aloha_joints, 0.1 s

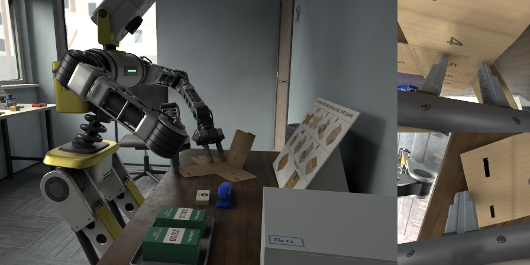R joints 57 12 -93 120 -128 95 -22, 248 26 16, 7 6 -100, 79 61 9, 0. L joints 68 72 -105 123 55 -29 12, 376 191 17, 37 -47 -80, 79 61 0, 44. Torso joints 356. Base. Camera 496 -993 363, -16 97 -20, 99 16 0
[1.190, 1.257, -1.831, 2.155, 0.958, -0.505, 0.207, 0.40, 1.000, 0.216, -1.624, 2.089, -2.228, 1.658, -0.382, 0.00, 0.356, 0.000, 0.000, 0.000]

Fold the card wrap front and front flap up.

[1.183, 1.249, -1.835, 2.146, 0.953, -0.506, 0.210, 0.40, 1.015, 0.240, -1.636, 2.182, -2.327, 1.652, -0.330, 0.00, 0.356, 0.000, 0.000, 0.000]
